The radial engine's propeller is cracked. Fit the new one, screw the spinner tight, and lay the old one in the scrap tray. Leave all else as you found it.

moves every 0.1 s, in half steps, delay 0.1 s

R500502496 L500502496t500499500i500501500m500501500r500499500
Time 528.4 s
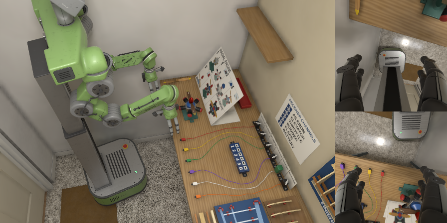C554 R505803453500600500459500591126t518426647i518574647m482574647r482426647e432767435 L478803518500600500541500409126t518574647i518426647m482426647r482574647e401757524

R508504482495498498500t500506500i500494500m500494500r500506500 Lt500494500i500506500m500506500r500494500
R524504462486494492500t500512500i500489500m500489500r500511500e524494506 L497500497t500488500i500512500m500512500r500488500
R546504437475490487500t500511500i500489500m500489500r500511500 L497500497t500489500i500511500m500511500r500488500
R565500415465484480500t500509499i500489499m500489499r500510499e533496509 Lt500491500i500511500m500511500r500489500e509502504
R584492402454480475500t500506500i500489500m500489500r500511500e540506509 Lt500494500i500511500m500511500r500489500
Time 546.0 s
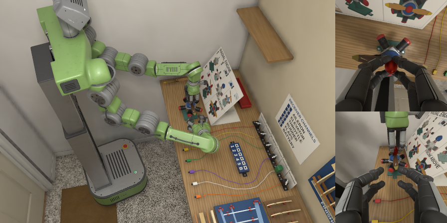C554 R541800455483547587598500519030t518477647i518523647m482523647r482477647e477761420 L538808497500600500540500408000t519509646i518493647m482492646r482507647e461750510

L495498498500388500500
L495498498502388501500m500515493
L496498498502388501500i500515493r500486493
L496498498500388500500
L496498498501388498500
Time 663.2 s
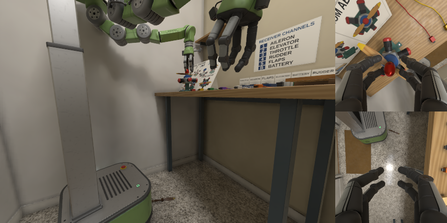C508 R539481334488597523588500548030t518477646i518523647m482523647r482477647e488423366 L543456484500600500466500406042t518529647i518471647m482472647r482528647e465395477

hold
hold
Lt500506502i500494501m500494502r500507502
Lt500521504i500479503m500479504r500521504
Lt500532502i500465501m500464501r500536502
Lt500535498i500463498m500462498r500537498
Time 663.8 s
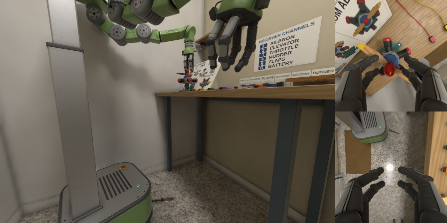C508 R539481334488597523588500548030t518477646i518523647m482523647r482477647e488423366 L543456484500600500466500406068t518542650i518459650m482459650r482541650e465394477

Li500474496m500474496r500526496
Lt500514497i500487497m500487497
hold
hold
hold
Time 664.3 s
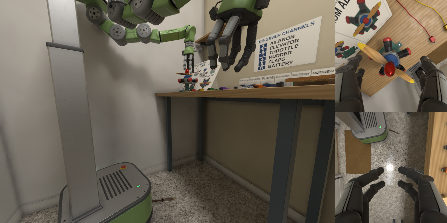C508 R539481334488597523588500548030t518477646i518523647m482523647r482477647e488423366 L543456484500600500466500406126t518574647i518427647m482427647r482573647e465394477

L494500498500486500500t500494500i500503500m500502500r500497500
L493500497500472500500t500488500i500509500m500508500r500492500
L491502498500466500500t500488500i500512500m500511500r500488500
L491502498501464498500t500491500i500511500m500510500r500489500
L491500498501464498500t500494500i500511500m500510500r500489500
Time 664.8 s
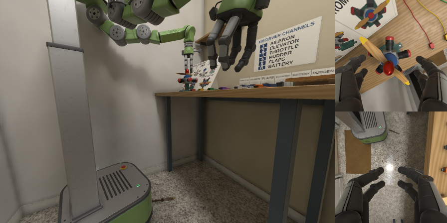C508 R539481334488597523588500548030t518477646i518523647m482523647r482477647e488423366 L543456484500600500489500401106t518561647i518439647m482437647r482561647e464397477

L491500498500466500500t500495500i500511500m500510500r500489500
L491500498500466500500t500495500i500511500m500510500r500489500
L491502498500466500500t500494500i500511500m500510500r500489500
L491502498500466500500t500493500i500511500m500510500r500489500
L493502499500464500500t500492500i500511500m500510500r500489500
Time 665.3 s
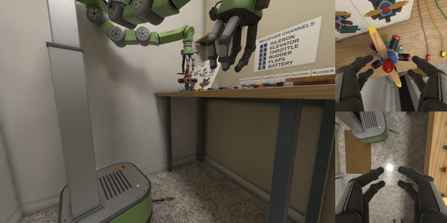C508 R539481334488597523588500548030t518477646i518523647m482523647r482477647e488423366 L541456484501600500518500402083t518553647i518453647m482451647r482547647e463399478

L493502499500464500500t500492500i500512500m500511500r500489500
L491502498502466501500t500492500i500512500m500511500r500488500
L491504498502466501500t500492500i500505500m500512500r500495500
L493504497500466500500t500491500i500505500m500505500r500494500
L491504498500464500500t500488500m500506500
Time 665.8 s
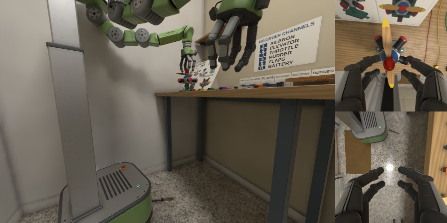C508 R539481334488597523588500548030t518477646i518523647m482523647r482477647e488423366 L540457485500600500548500413056t518540647i518468647m482467647r482533647e462401478

L493502499500464500500t500496499i500508498m500508498r500492498
L493502499500466500500t500485496i500524492m500526492r500475492
L493502497500466500500t500498500i500502500m500502500r500498500
L493504497500466500500t500499501i500493502m500494502r500507502
L491504498500468500500
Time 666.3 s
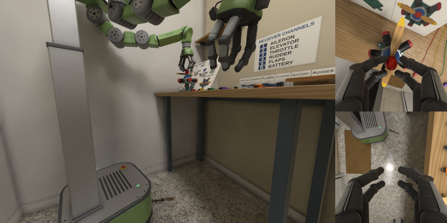C508 R539481334488597523588500548030t518477646i518523647m482523647r482477647e488423366 L539457485500600500574500433030t518527646i518481644m482481645r482519645e461404478

L494504498500480500500m500494501
Lr500502500
L497502497
L497502497
L497504497
hold
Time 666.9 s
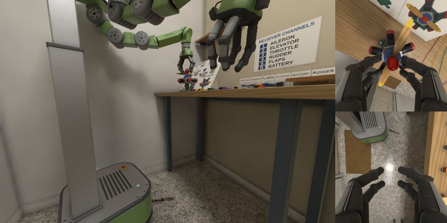C508 R539481334488597523588500548030t518477646i518523647m482523647r482477647e488423366 L538458485500600500582499442042t518529647i518471647m482472647r482529647e461406478

hold
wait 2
L495502491t500497499i500503499m500504499r500497499
L491502485t500491498i500512497m500512497r500488497
L490500484t500498500i500502500m500503500r500498500
L491500485t500490497i500514496m500514496r500486496
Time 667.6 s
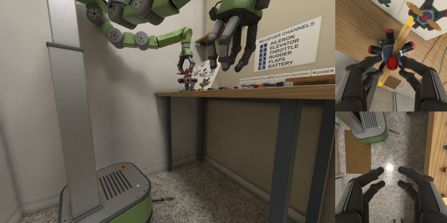C508 R539481334488597523588500548030t518477646i518523647m482523647r482477647e488423366 L538458484500600500582499442035t518526646i518475646m482476646r482525646e460406477

Lt500502501i500496501m500495501r500504501
L495502493t500503501
Li500493502
Li500497501r500504501
hold
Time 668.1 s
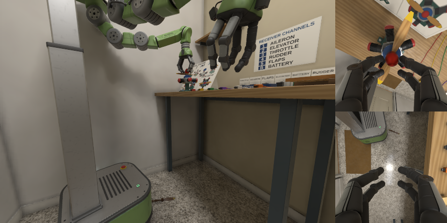C508 R539481334488597523588500548030t518477646i518523647m482523647r482477647e488423366 L537458483500600500581499442035t519526647i518475646m482475646r482525646e460407477

Lt500495500i500504500m500504500r500496500
Lr500496500
Lt500495500i500504500
Lt499500500i500504500m500504500r500496500
Lt500501500i500504501m500504501r500496501
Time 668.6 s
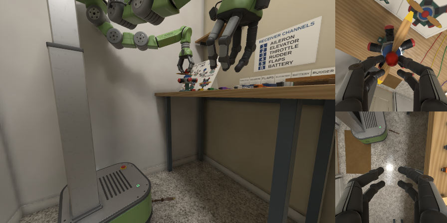C508 R539481334488597523588500548030t518477646i518523647m482523647r482477647e488423366 L537458482500600500581499442028t518522647i518478646m482478646r482522646e460407477

Li500504501
Li500505500m500504500r500496500
Li500506500m500506500r500494500
Li500501499m500506500
Lm500505500r500495500
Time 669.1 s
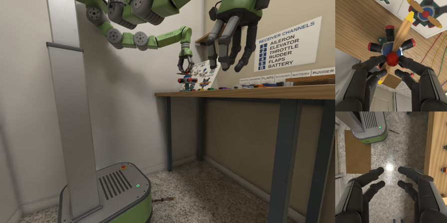C508 R539481334488597523588500548030t518477646i518523647m482523647r482477647e488423366 L537458483500600500582499442026t518524647i518482648m482484647r482516647e460407477

Lm500506500r500495500
Lm500506500r500495500
Lm500506500r500495500
Lm500506500r500494500
Lt500499499m500502499r500499499
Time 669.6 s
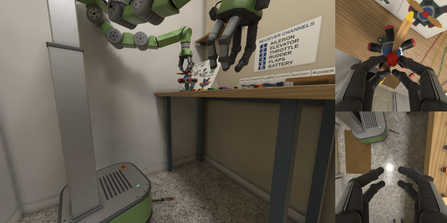C508 R539481334488597523588500548030t518477646i518523647m482523647r482477647e488423366 L537458483500600500581499442027t518523647i518480647m482493647r482508647e460407477

Lt500485495i500520492m500518490r500482490
Lt500473488i500537480m500534476r500466477
Lt500466481i500546468m500542464r500458465
Lt500467482m500541465r500459466
Lt500467482i500546469m500541465r500459466
Lr500459467
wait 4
L497496497
hold
hold
L496496499501506498500
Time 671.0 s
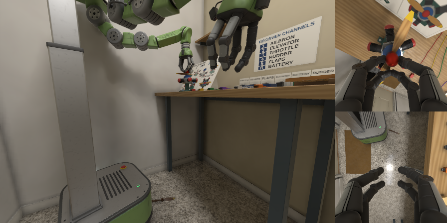C508 R539481334488597523588500548030t518477646i518523647m482523647r482477647e488423366 L537459483500600499581500442021t518520645i518483646m482496645r482505645e460407477

L496496499501512498500
L496496499501516498500
L496496499500516500500
L496496499500518500500
L496496499501518498500
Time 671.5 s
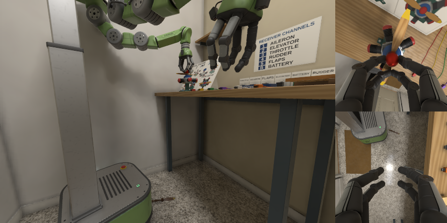C508 R539481334488597523588500548030t518477646i518523647m482523647r482477647e488423366 L537459483500600499575500434021t519520645i518483646m482496645r482505645e459407477

L496496499501514498500
L496496499501510498500
L497496497501508498500
L497496497501508498500
L497496497501508498500
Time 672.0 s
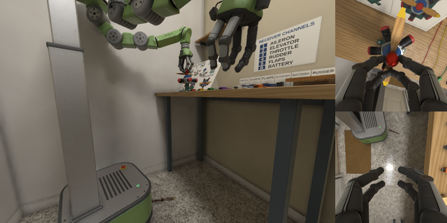C508 R539481334488597523588500548030t518477646i518523647m482523647r482477647e488423366 L537459483500600500569500427021t520520645i518483646m482496645r482505645e459407477

L497496497501508498500
L497496497500508500500
L497496497500508500500
L497496497501508498500
L497496497501508498500t498467482i501545469
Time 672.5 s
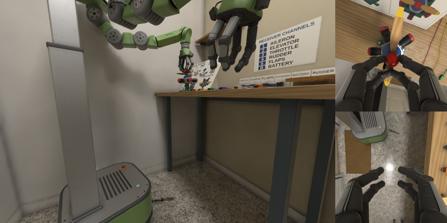C508 R539481334488597523588500548030t518477646i518523647m482523647r482477647e488423366 L536459483499600500565500424021t520520645i518483646m482496645r482505645e459406477

L497496497501508498500i501545469
L496496499500510497500i502546469
L495500496500500500500i502546469
Li502545469
Li502545469
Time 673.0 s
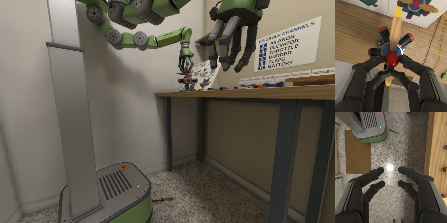C508 R539481334488597523588500548030t518477646i518523647m482523647r482477647e488423366 L536459484499600500564500423021t520520646i518483646m482496645r482505645e459406477

Li502545469
Li502545469
Li502545469
L496500499500508500500i502545469
L496500499500512500500i503545469
L496500499501516498500i503545469
